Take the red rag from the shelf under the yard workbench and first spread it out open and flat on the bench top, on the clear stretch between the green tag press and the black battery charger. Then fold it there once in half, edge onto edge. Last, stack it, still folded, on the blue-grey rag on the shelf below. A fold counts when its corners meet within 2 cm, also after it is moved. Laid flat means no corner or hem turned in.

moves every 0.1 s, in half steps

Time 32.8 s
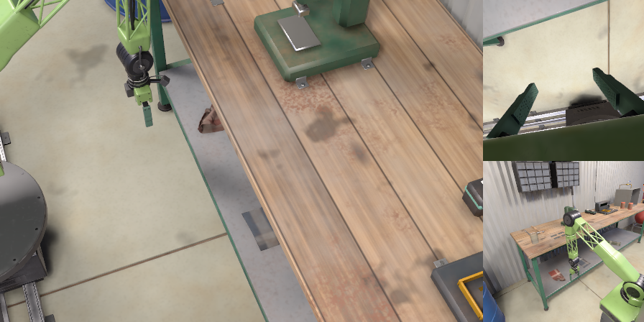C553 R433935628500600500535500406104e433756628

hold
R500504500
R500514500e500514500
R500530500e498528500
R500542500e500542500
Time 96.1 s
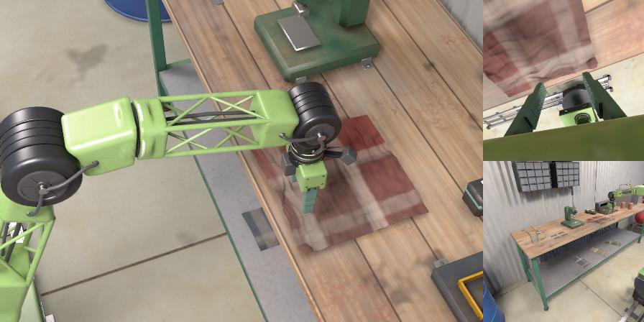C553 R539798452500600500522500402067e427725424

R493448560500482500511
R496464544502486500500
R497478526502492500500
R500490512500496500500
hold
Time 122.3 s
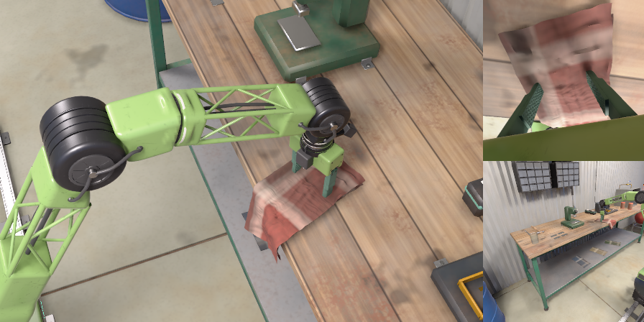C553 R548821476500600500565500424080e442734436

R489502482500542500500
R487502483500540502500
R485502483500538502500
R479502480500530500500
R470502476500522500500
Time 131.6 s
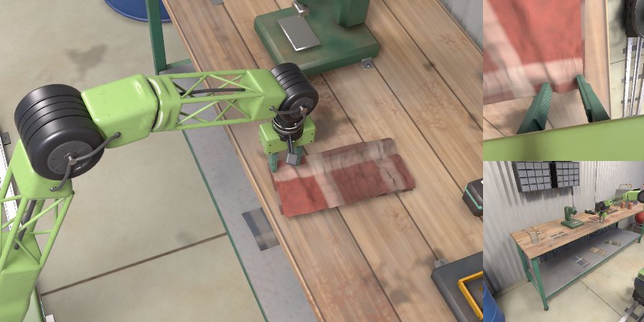C553 R533822488500600500405500469046e432730440

R500502500
hold
hold
hold
R500496500
R500486500
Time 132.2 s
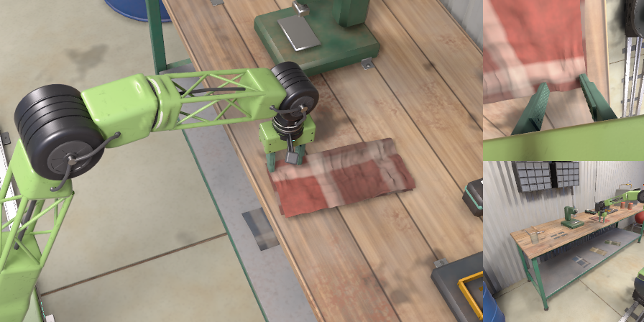C553 R533821488500600500405500469055e432730440

R502478498
R505472495500500500503
R512462488
R520452479500500500507
R530440471
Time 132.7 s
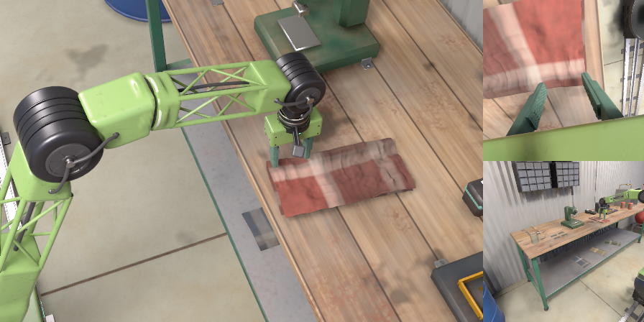C553 R536811484500600500405500469064e432729438

R537434464500500500505
R540430460
R537434462
R527450472
R520468481
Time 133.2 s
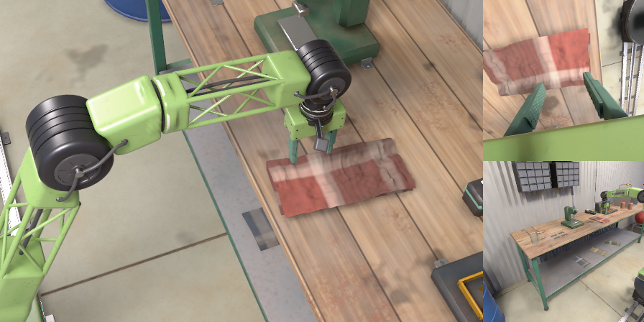C553 R545796476500600500405500469068e437731435

R510484492
hold
hold
hold
R493508505500500500497
R484520509500502500483
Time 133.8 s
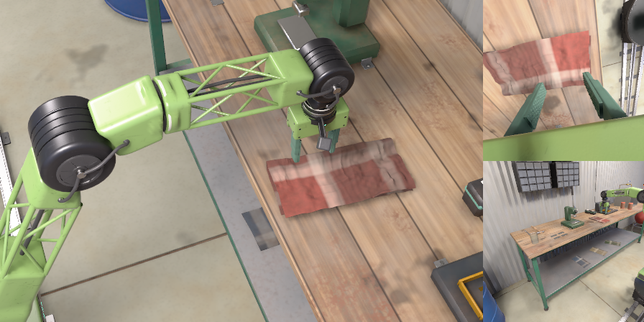C553 R546795475500600500405500469066e437731435

R471534517500504500500
R462546522500506500478
R453556526500506500500
R453560526500508500480
R457554525500508500500
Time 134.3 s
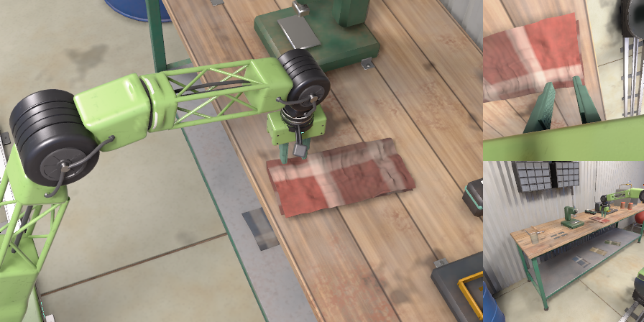C553 R535807481500600500403500474028e430728436

R466548520
R479542513502502500500
R488538508
R495532507
R496528509
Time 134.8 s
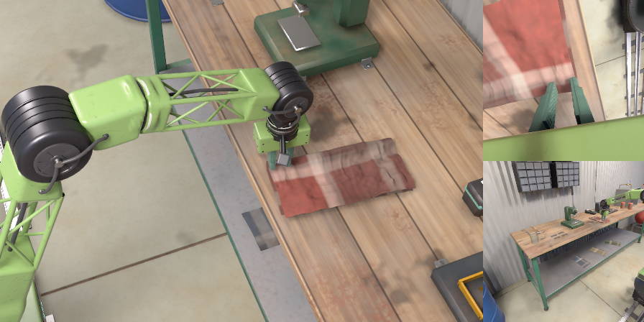C553 R530818484500600500403500477024e428727437

R496520511
R495512515
R495510515
R496512513
R497512508
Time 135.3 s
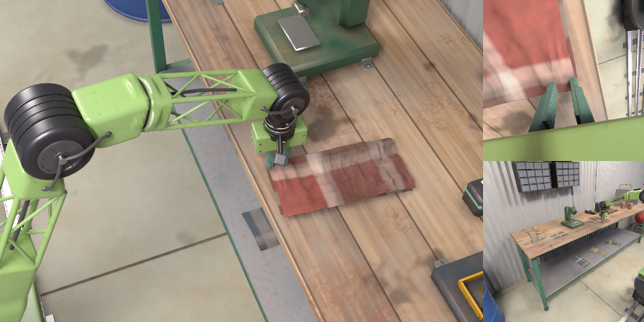C553 R529823488500600500403500477024e429728439

R497512504
R500508502
hold
hold
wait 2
R500498500
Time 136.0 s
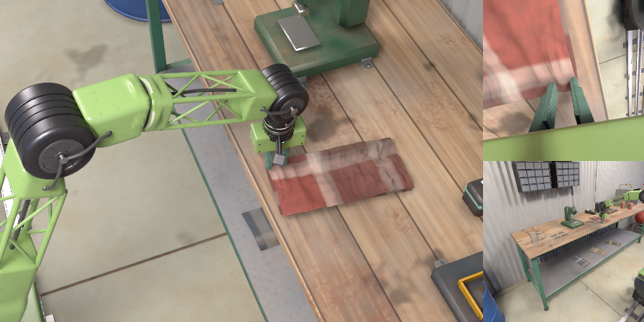C553 R528824488500600500403500477024e429728439

R500490500
R500480500
R502476498500500500506
R513474496
R524472492500500500515
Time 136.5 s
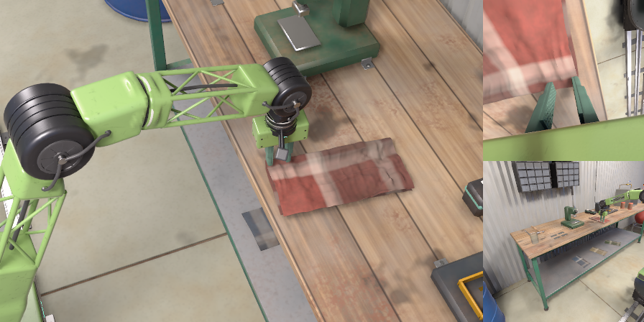C553 R530818488500600500403500477032e429728439

R540466483
R553460477500500500518
R561458474
R563458475500500500517
R561460474
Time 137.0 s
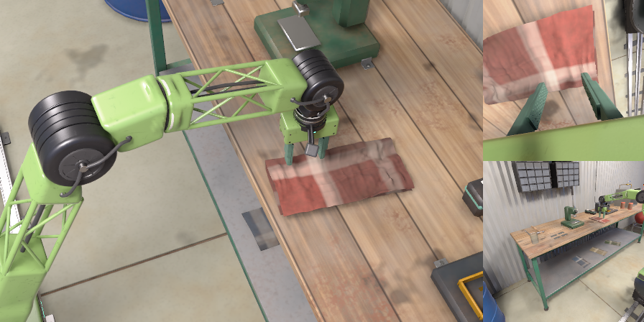C553 R545807482500600501403500477066e437732438

R555462477498500500508
R539472485
R526482490
R511492496
hold
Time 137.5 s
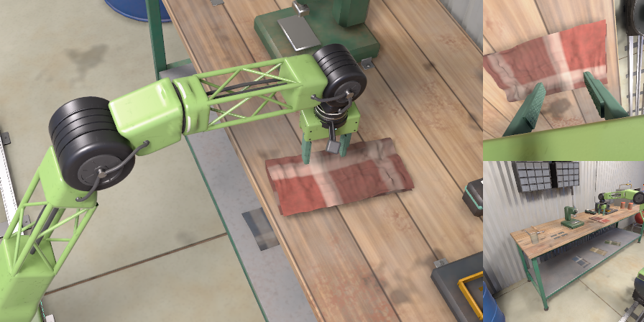C553 R553802479500600500403500477070e445735438

R500500500
hold
R500502500
R500510498
R505520497
R509538495
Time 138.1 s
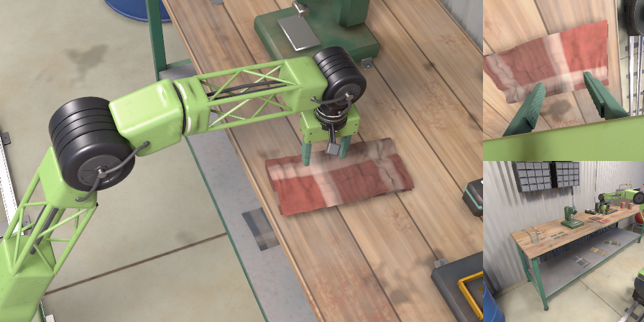C553 R553804478500600500403500477070e445736438

R511552496
R509552495
R507544497
R502540498
R502540500
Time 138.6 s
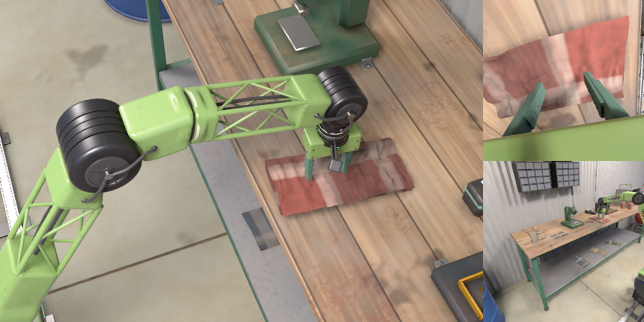C553 R555816477500600500403500477070e448737438

R498534500
R498526500
R490514498500498500500
R482504499502494500500
R466502496500492500500
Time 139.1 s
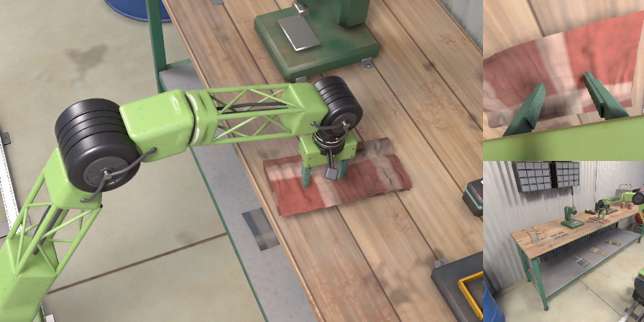C553 R553821477500600500403500475070e447736438

R452502494500488500500
R446502494500488500500
R448502495500488500500
R458502497500490500500
R472502497500492500500
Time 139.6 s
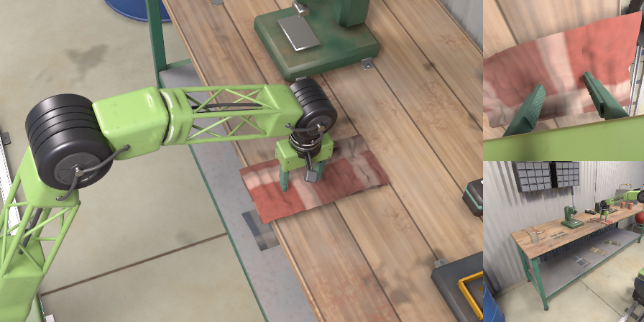C553 R542821476500600500406500466070e436730435

R486502500
hold
hold
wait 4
R502490500
R500476500
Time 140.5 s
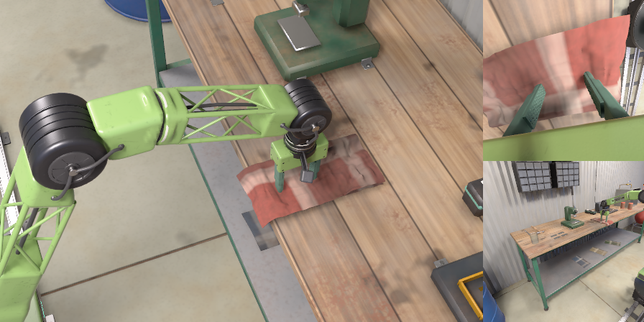C553 R539821476500600500407500464070e434730435

R492460497500500498500
R483454493503500494500
R473464489507500483500
R464482485511500472500
R456494484512500466500
